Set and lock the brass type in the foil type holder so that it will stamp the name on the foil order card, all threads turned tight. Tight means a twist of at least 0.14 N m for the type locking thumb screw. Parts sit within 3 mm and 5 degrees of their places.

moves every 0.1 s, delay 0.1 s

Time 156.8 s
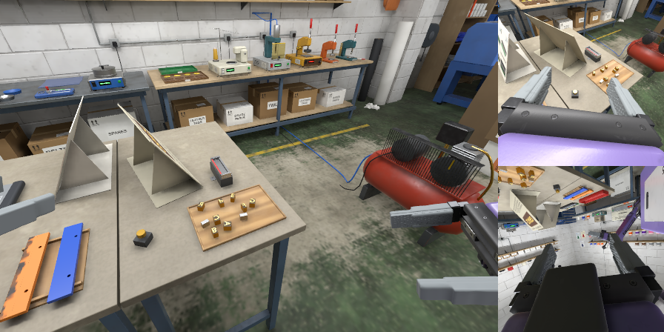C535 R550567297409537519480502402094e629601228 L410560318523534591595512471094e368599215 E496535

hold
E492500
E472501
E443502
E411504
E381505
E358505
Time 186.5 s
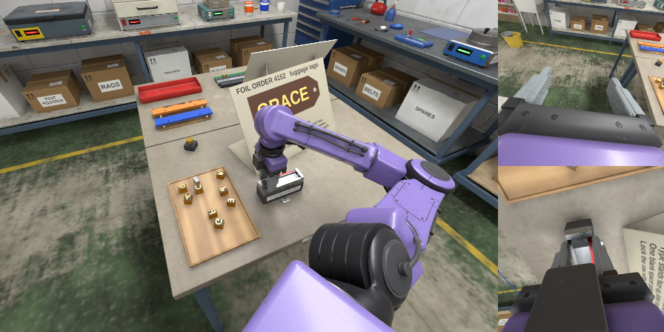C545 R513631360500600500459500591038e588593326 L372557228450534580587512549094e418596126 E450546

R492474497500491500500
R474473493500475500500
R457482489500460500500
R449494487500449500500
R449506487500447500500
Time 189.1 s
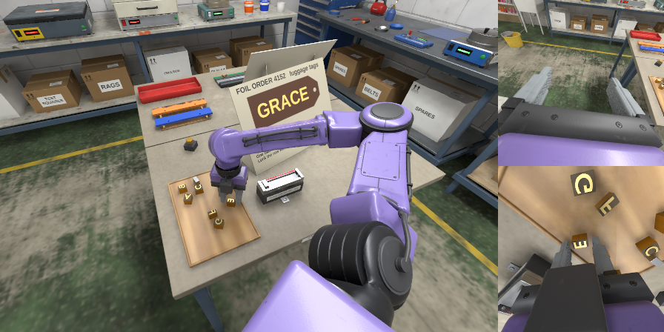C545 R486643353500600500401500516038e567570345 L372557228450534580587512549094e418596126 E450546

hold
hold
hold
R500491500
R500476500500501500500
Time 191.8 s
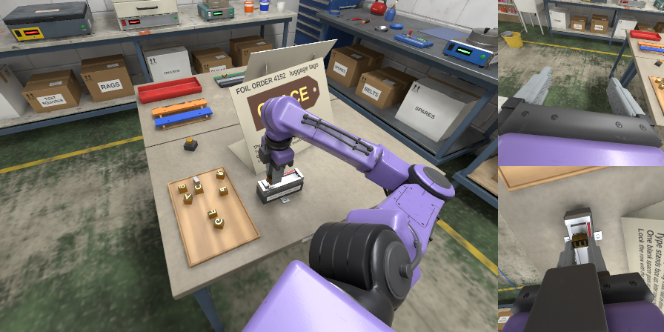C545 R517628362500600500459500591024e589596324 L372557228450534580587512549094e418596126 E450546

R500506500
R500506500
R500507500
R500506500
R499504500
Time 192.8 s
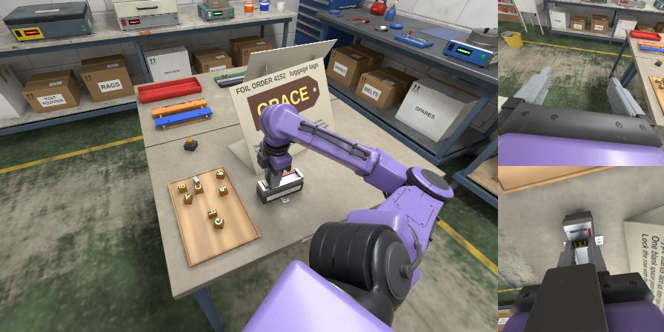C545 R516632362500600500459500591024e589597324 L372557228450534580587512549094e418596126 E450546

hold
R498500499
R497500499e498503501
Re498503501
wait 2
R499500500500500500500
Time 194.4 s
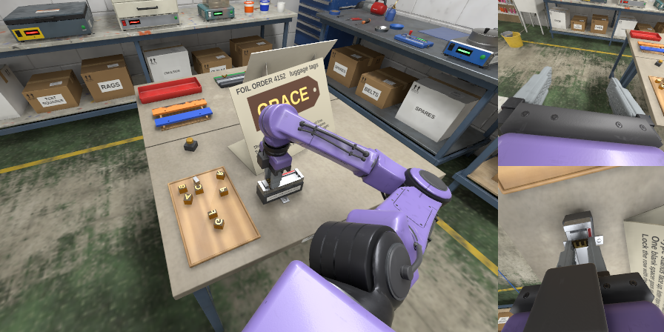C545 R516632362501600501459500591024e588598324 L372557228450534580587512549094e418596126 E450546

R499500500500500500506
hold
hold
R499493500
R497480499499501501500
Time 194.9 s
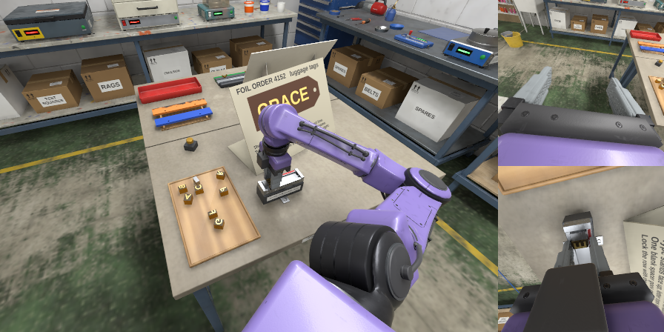C545 R516632362501600501459500591030e588597324 L372557228450534580587512549094e418596126 E450546

R483472499499511501500
R463473500500526500500
R445482501500540500500
R437493502500550500500
R437501502500555500500
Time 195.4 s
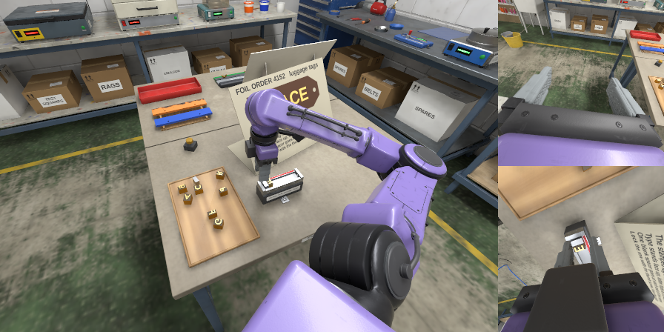C545 R503622362500600500491500600030e579580337 L372557228450534580586512549094e418596127 E450546

R440505502500557500500
R441506502500558501500
R439507502500558501500
R438510502500554501500
R440516502501548501500
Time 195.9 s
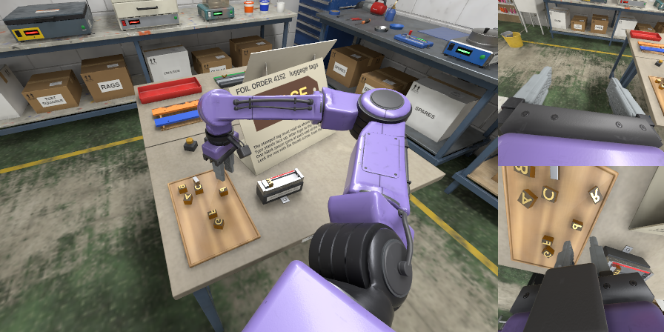C545 R476624363501600499571499571030e554558348 L372557228450534580586512549094e418596126 E450546

R452521502501537502500e450487506
R470524501501523502500
R486520501500511502500
R496512501
hold
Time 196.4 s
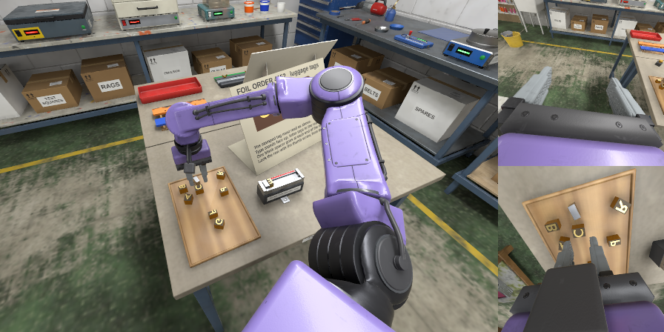C545 R460633363501600500594500535030e539555350 L372557228450534580587512549094e418596126 E450546

hold
hold
hold
R498507503500500500504
R497514505
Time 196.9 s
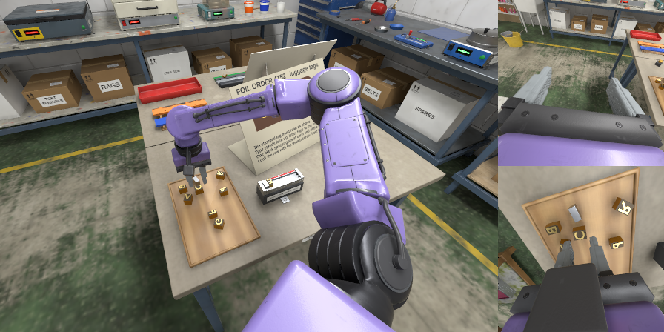C545 R460634363500600500594500535030e539556350 L372557228450534580587512549094e418596127 E450546

R497514505
hold
R499501501501500500500
hold
hold
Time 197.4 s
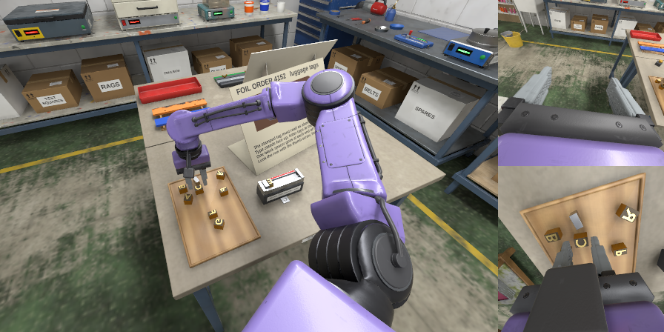C545 R459638364500600500594500535034e537556350 L372557228450534580587512549094e418596126 E450546

hold
hold
R500504500
R500507500499500500500
R500512500
R500515500
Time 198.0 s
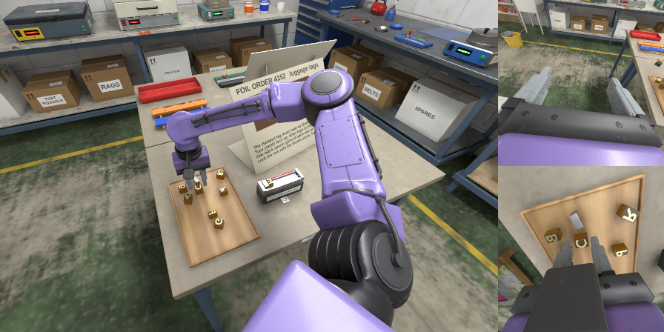C545 R458639364500600500594500535034e537557350 L372557228450534580587512549094e418596127 E450546

R500513500
R500508500
R500503500
hold
hold
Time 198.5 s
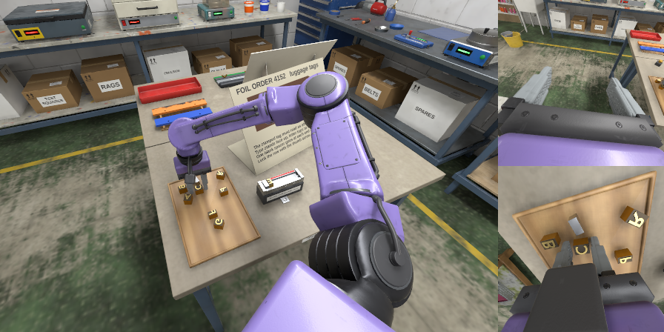C545 R458643364500600500594500535034e536558351 L372557228450534580587512549094e418596126 E450546

hold
R500500500500500500466
hold
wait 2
R501499501
R503499502
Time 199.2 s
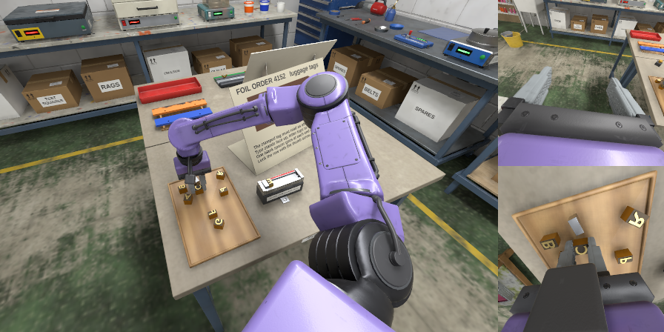C545 R458643364500600500594500535024e536558351 L372557228450534580587512549094e418596126 E450546

R504499503
Re503504501
R501499501500500500510
R500499500500500500506
hold
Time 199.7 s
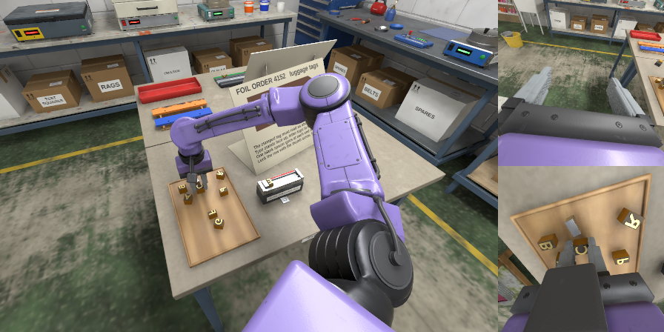C545 R459643365500600500594500535033e537559351 L372557228450534580587512549094e418596126 E450546

hold
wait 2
R501500496
R503500492
hold
hold
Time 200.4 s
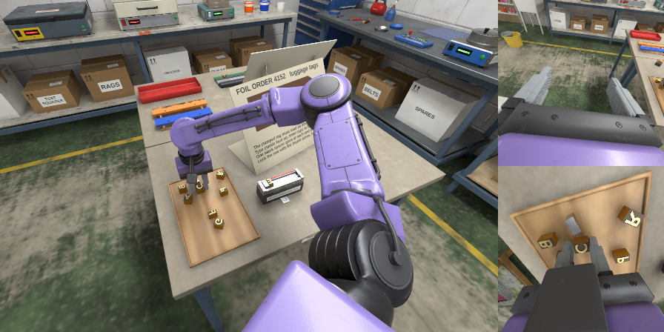C545 R460643364500600499594500535030e538559351 L372557228450534580587512549094e418596126 E450546

hold
hold
R500500500500500500470
hold
hold
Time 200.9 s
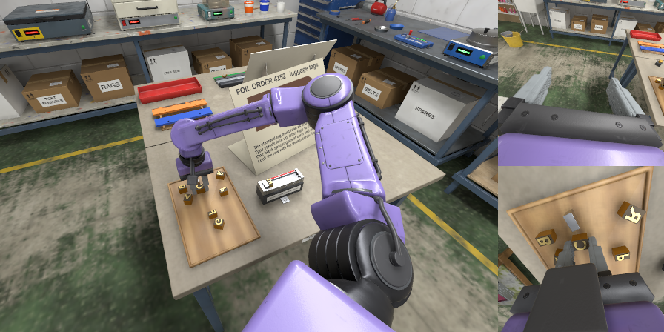C545 R460643363500600500594500535025e538559351 L372557228450534580587512549094e418596126 E450546

hold
R500497500
R500484500500499500500
R502468500500496500500
R512451499500484500500e522490495
R525443499500470500500e536496494
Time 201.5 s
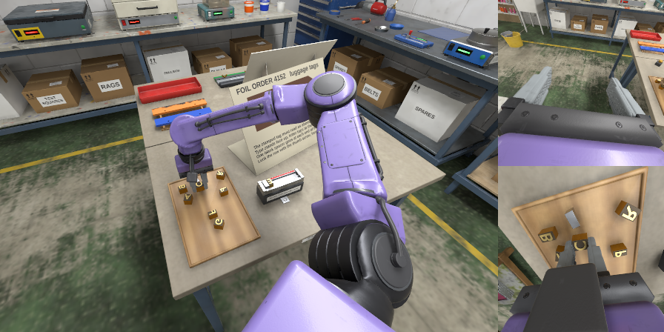C545 R461636363500600500593500537024e542556349 L372557228450534580587512549094e418596126 E450546

R545450500500455500500e553509492
R561465500501445500500e563525489
R572482500501440499500e568541484
R575492500501438499500
R576498500500438499500
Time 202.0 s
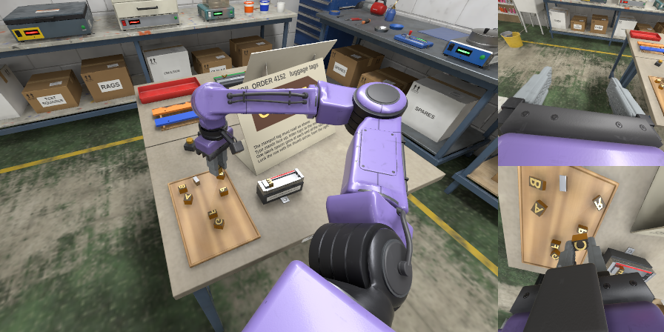C545 R483619363499600501544500590024e569568343 L372557228451534580587512549094e418596126 E450545

R576501500500440499500
R573505500501448499500
R567510500501458498500
R549515500500473498500
R530518500500486498500
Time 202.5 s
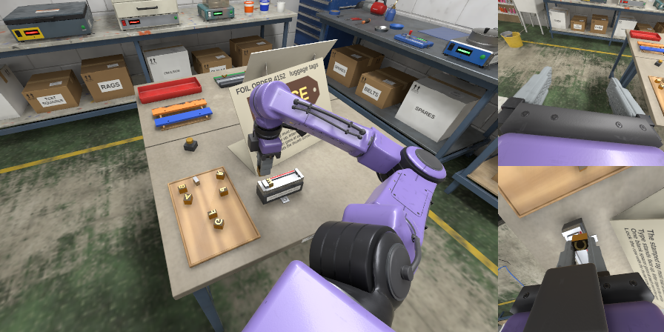C545 R515621363498600501466499594024e587594326 L372557228450534580587512549094e418596126 E450546

R513514500
R505508500500498499500
hold
hold
hold
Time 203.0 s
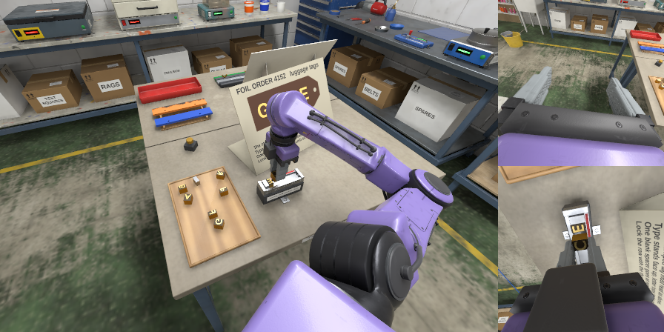C545 R520625363500600500459500591024e589598323 L372557228450534580587512549094e418596126 E450546

hold
R500501500
R500502500
R500504500
R500505500
R500507499
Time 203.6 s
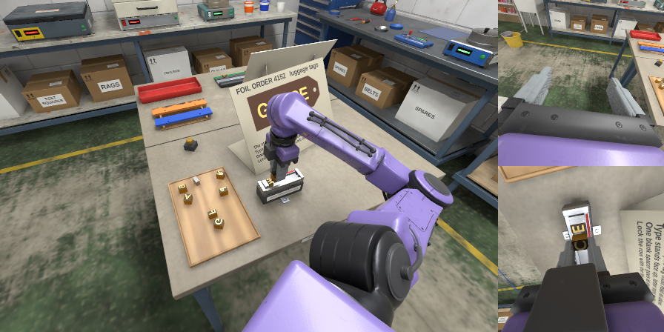C545 R520626364500600500459500591024e589598323 L372557228450534580587512549094e418596126 E450546

R500507499
R500507499
R500506500
R500506500
R500506500
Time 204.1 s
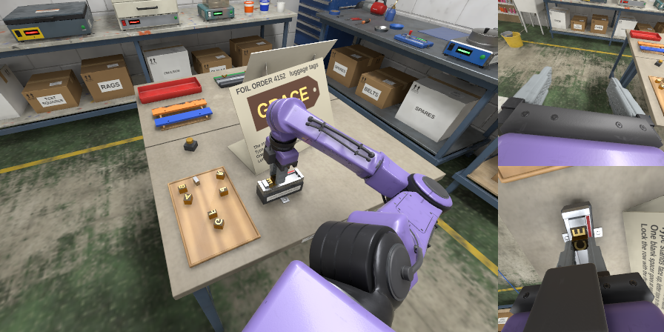C545 R520629363500600500459500591024e589600322 L372557228450534580587512549094e418596126 E450546

R500505500
R499504499
R498502499
R497501499
hold
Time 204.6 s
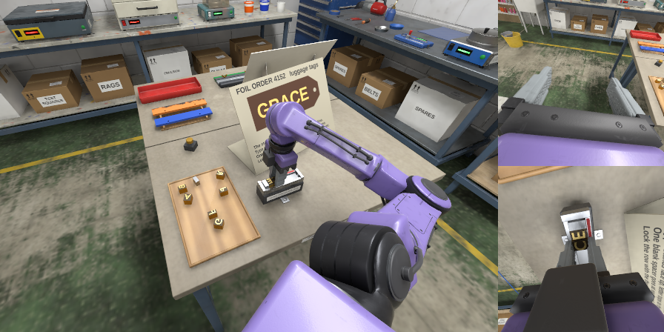C545 R520631363500600500459500591024e589601322 L372557228450534580587512549094e418596126 E450546

hold
R499500499500501500514
hold
R499500499500500500500
hold
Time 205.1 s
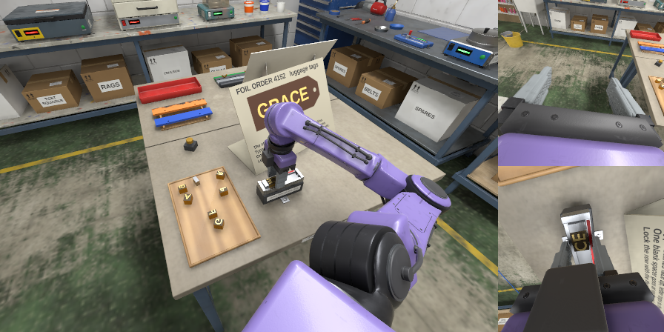C545 R519631363500600500459500591038e589601322 L372557228450534580587512549094e418596127 E450546

R500498500
R498487500500498500500
R494473500500493500500
R475470497500477500500
R455476494500459500500
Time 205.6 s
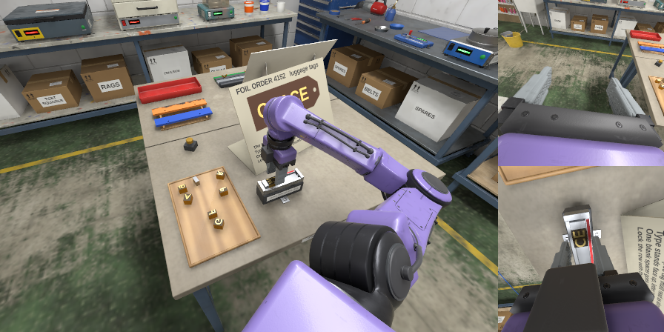C545 R516624363500600500450500587038e587596326 L372557229450534580587512549094e418596127 E450546

R444488493500445500500
R444497494500440500500
R448502494500439501500
R452503494500438502500
R453503494500438502500
